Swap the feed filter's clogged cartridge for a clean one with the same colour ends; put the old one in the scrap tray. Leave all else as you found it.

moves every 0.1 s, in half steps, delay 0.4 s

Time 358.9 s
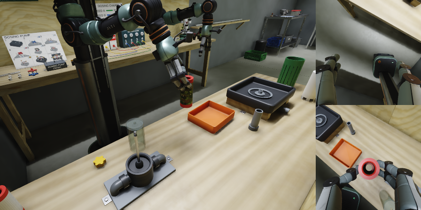C531 R529558376549587492484500401033t500475645i512525646m488525646e433522421 L574565507500600500449500414126t500575645i512426647m488426647e504519544

R568570576500468500500
R558574567500472498500
R543568549500478498500
R527564533500484500500
R514552520500488500500
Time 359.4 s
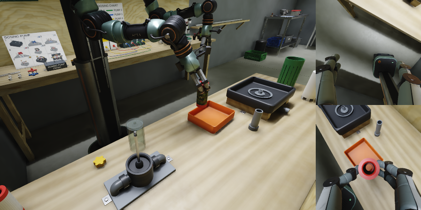C531 R546573396549587506512500401033t500475645i512525646m488525646e445518428 L574565507500600500449500414126t500575645i512426647m488426647e504519544

R504542510
R498532502502496498500
R496522500
R492510498500500500500e539444473
R492502500e520470488
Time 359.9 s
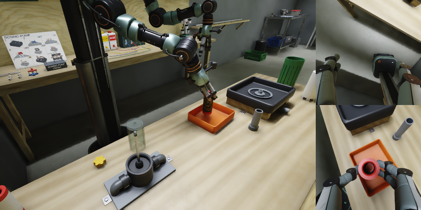C531 R556590406548587514528500404033t500475645i512525646m488525646e459507425 L574565507500600500449500414126t500575645i512426647m488426647e504519544

Re506492498
hold
Rt500516495i500487496m500487496
Rt500508498i500494499m500494499
Rt500499500i500501500m500500501e496506504
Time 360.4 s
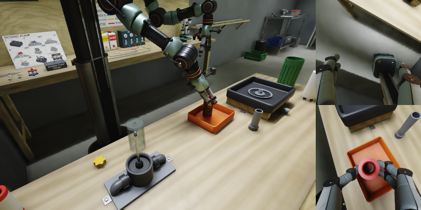C531 R557594406548586515529500404033t500475645i512525646m488525646e467496419 L574566507500600500449500414126t500575645i512426647m488426647e504519544

Rt500499500i500502500m500502500
Rt500498500i500503500m500503500
Rt500497500i500503500m500504500
Rt500491500i500508500m500509500
Rt500490500i500509500m500509500
Rt500492500i500507500
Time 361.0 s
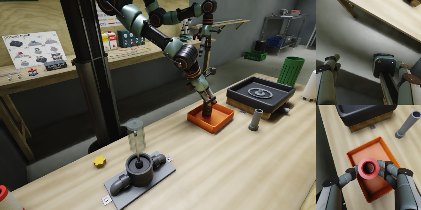C531 R556594406548587515529500404037t500473645i512527647m488527647e467497419 L574565507500600500449500414126t500575645i512426647m488426647e504520544

hold
hold
hold
Re494508504
R494494500
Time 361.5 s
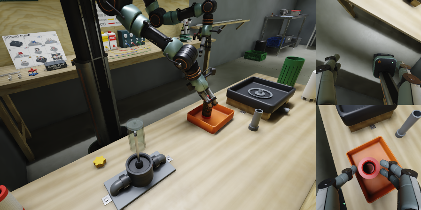C531 R556594406548587515529500404055t500464645i512536647m488535647e467497419 L574565507500600500449500414126t500575645i512426647m488426647e504520544

Re492512506
R496486502
R496472502
R492460502
R486450496500504500500
R482438490500506500500
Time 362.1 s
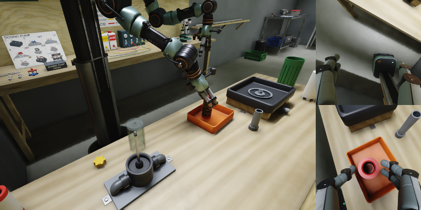C531 R556594406548587515529500404057t500463645i512537647m488537647e464500420 L574565507500600500449500414126t500575645i512426647m488426647e504520544

R461442475500512500500
R437456456500520498500
R413470440500526498500
R398478430500530500500
R390484425500534500500
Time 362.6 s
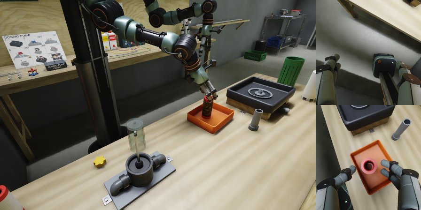C531 R554583405548587513526500403057t500463645i512537647m488537647e452513428 L574565507500600500449500414126t500575645i512426647m488426647e504520544

R390490425500538500500
R394492429500538500500
R394496427500540500500
R394498427498540500500
R392500427498540500500
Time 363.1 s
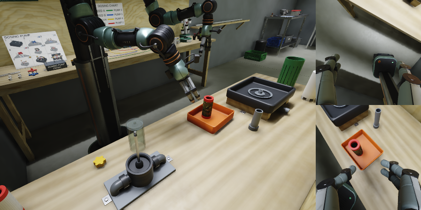C531 R533577390550587502504500400057t500462645i512537647m488537647e434523428 L574565507500600500449500414126t500575645i512426647m488426647e504520544

R392500429500542500500
R392500427500544500500
R392502427500544500500
R392504427500544500500
R392504427500544500500
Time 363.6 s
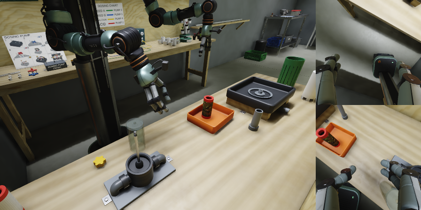C531 R506576371548587484469500405057t500462645i512537647m488537647e409527421 L574565507500600500449500414126t500575645i512426647m488426647e505520544

R394502427500544500500
R392504427500544500500
R392506427498544500500
R394506429498542500500
R396504429500540500500
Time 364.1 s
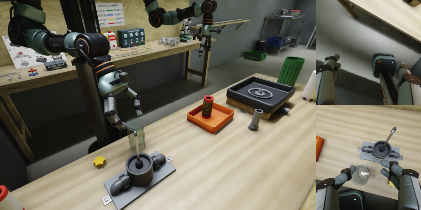C531 R478577351538587468435500424057t500462645i512537647m488537647e386520409 L574565507500600500449500414126t500575645i512426647m488426647e505520544

R396504429500540500500
R392506427500540502500
R392506427500538502500
R394506427500536500500
R396506429498534500500
